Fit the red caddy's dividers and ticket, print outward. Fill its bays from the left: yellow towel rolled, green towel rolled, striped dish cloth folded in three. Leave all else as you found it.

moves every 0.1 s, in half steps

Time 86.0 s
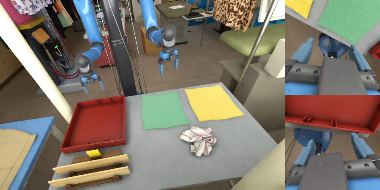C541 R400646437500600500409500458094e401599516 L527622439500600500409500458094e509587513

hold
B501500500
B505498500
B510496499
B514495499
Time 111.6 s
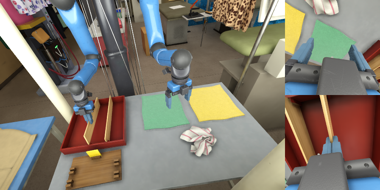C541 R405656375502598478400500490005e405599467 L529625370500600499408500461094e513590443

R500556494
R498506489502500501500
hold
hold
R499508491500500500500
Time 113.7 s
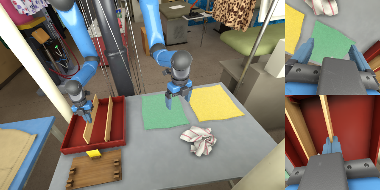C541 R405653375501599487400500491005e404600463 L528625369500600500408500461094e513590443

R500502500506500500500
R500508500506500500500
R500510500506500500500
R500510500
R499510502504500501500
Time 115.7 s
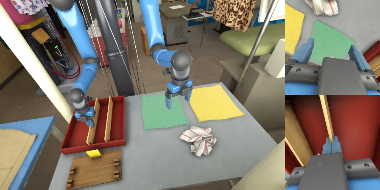C541 R405664374500600492400500491005e404600459 L528625369500600500408500461094e513590443

R500518500
R499500497
hold
R499502497
hold
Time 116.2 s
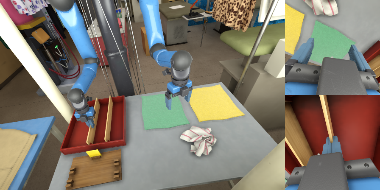C541 R405664374501600492400500491005e404601459 L528625369500600500408500461094e513590443

hold
hold
R500502500502500501529
hold
hold
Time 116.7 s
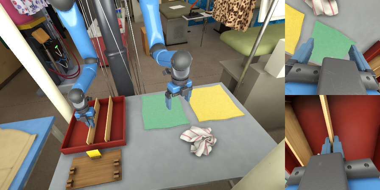C541 R405664374501600493400500491016e404601458 L528625369500600500408500461094e513590443

hold
hold
R499498502
hold
R500476500
R501442498
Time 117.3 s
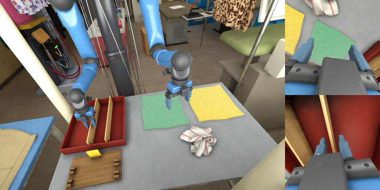C541 R405662374500600493400500491034e404601458 L528625369500600500408500461094e513590443

R504436491500490500500
R508450479502474501500
R510468468502462501500
R511484459502454501503
R513492456501448503500
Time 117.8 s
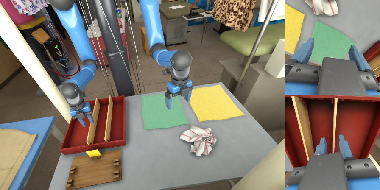C541 R407650368502600494407499465034e404601450 L528625369500600500408500461094e513590443

R515492454501448503500
R515490456502448501500
R515490456502448501500
R513490456501448503500
R513490456501448503500
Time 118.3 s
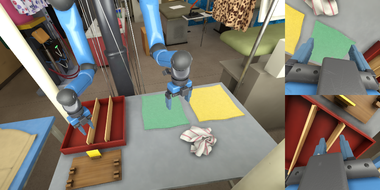C541 R411648355502600497436499424037e405601436 L528625369500600500408500461094e513590443

R515490456501448503500
R515492456501448503503
R513492456502448501500
R513490456502448501500
R513490456501448503500
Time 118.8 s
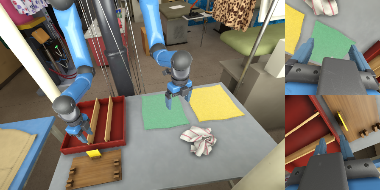C541 R415645343501600500481500402037e406599422 L528625369500600500408500461094e513590443

R514490458501450503500
R510492468500462500500
R506494479500474500500
R502496490500486500500
R501498496
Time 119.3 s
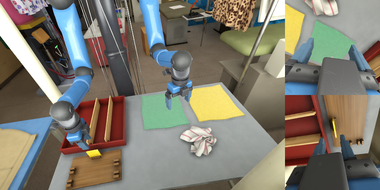C541 R417644335500600501513501401040e408596413 L528625369500600500408500461094e513590443

hold
hold
R500502500500500500496
R501518496
R503534493497500501494
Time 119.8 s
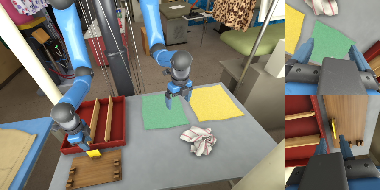C541 R417647334500600501513501401034e408596413 L528625369500600500408500461094e513590443

R505542493
R504544495
R501542498
R500538500
R500536500
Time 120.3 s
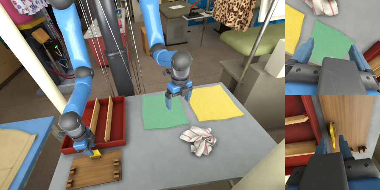C541 R418658333499600500513500401034e408596413 L528625369500600500408500461094e513590443

R500534500
R500520500
hold
hold
R499498502500500500466
hold
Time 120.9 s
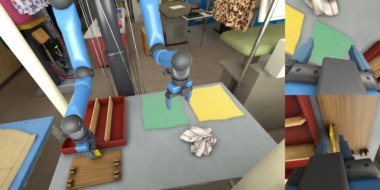C541 R418662333500600500513500401034e408596412 L528625369500600500408500461094e513590443

hold
R500500500
hold
hold
hold
hold
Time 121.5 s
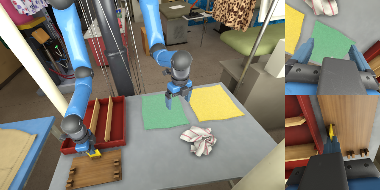C541 R418662333500600500513500401002e408596412 L528625369500600500408500461094e513590443

R500490500
R500478500
R500460500
R499446502
R499436502501500498500
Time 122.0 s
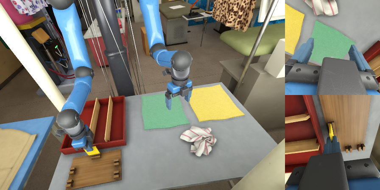C541 R418652333500600500513500401002e408596413 L528625369500600500408500461094e513590443

R500434506
R496444522500496500500
R494458543502492501500
R491476569502490501500
R488488592500486500500
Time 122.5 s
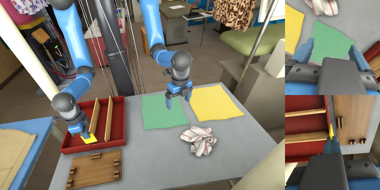C541 R416640345500600500519500402002e407598420 L528625368500600500408500461094e513590443

R487496606500484500500
R487500613503482499500
R487502613503482499500
R486502610500484500500
R486502610500484500500
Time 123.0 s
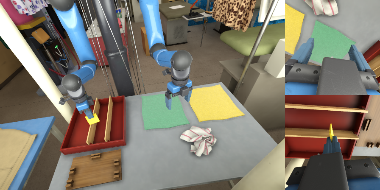C541 R412640375501600499535499406002e404601450 L528625369500600500408500461094e513590443

R486502610502482501500
R486502604502482501500
R488500594500486500500
R492500570500490500500
R494500543502494501500
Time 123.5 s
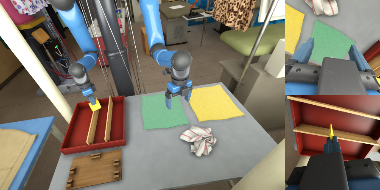C541 R409640400500600500547499412002e401595477 L528625369500600500408500461094e513590443

R497500518
hold
hold
R500500500
B500500499
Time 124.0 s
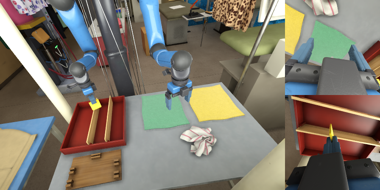C541 R409640401500600500547500412002e400595479 L528625369500600500408500461094e513590443

B498501491
B495501477
B492502462
R497500501498498499500 B490503449
B488504439
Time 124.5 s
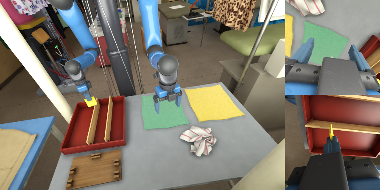C541 R398640410500600500536500407002e400595488 L512625362500600500404500473094e507590440

B487505433
B486505433
B487505436
B489504444
B492503455
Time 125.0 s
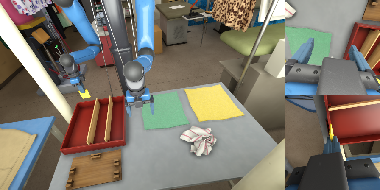C541 R382640431500600499513499401002e402594506 L482625358500600500400500497094e495590433

B494501469
R501500498 B497501486
hold
hold
hold
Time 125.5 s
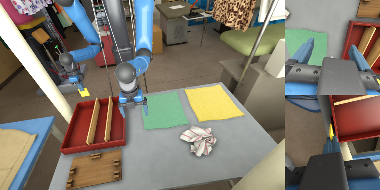C541 R380640435500600500509500400002e403594510 L476625357500600500400500501094e492590432

hold
hold
R500510500
R500524500
R501538498
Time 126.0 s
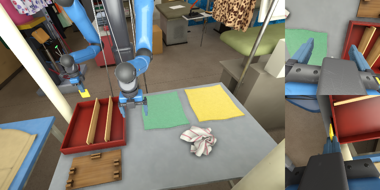C541 R380644435500600500509500400002e403594511 L476625358500600500400500501094e492590432

R500548496
R500546496
R501538498
R501534498
R500532500
